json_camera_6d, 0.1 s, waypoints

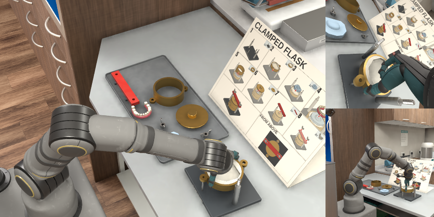R 154 175 1182, -2 72 69, 57 -56 60, 56, tips 17 -1 105, 16 26 70, 2 108 101. Base. Camera 1038, 0 -70 -72
{"arm": {"position": [0.154, 0.175, 1.182], "rotation": [-0.821, -0.405, 0.402, 0.570, -0.563, 0.598], "gripper": 0.056, "thumb": [0.017, -0.001, 0.105], "index": [0.016, 0.026, 0.070], "middle": [0.002, 0.108, 0.101]}, "base": [0.000, 0.000, 0.000]}

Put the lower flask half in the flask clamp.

{"arm": {"position": [0.152, 0.175, 1.181], "rotation": [-0.822, -0.405, 0.401, 0.570, -0.564, 0.598], "gripper": 0.041, "thumb": [0.016, 0.020, 0.105], "index": [0.016, 0.026, 0.070], "middle": [0.004, 0.088, 0.108]}, "base": [0.000, -0.001, -0.001]}
